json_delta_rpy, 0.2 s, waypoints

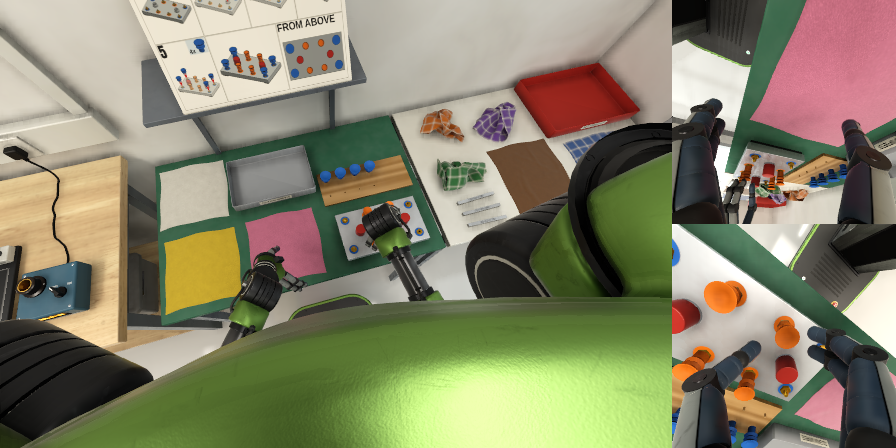R 324 -222 889, -6 7 -100, -65 75 9, 51, tips 0 -34 145, 12 34 146, -12 34 146. L 300 83 883, 12 -32 -94, 94 35 0, 126, tips 0 75 145, 12 -74 147, -12 -74 147. Base. Head -15 69. Camera 84 -14 1730, 35 -9 -93, -26 -97 0

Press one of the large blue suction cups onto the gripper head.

{"right": {"position": {"x": 49.7, "y": -11.1, "z": 17.8}, "rotation": {"roll": 0.1, "pitch": 0.2, "yaw": -0.2}, "grip": 0.41, "thumb": {"thumb_x": 0.0, "thumb_y": -0.3, "thumb_z": 0.0}, "index": {"index_x": 0.0, "index_y": 0.4, "index_z": 0.1}, "middle": {"middle_x": 0.0, "middle_y": 0.3, "middle_z": 0.0}}, "left": {"position": {"x": 0.1, "y": -0.1, "z": 0.1}, "rotation": {"roll": -0.1, "pitch": 0.4, "yaw": 0.9}}}
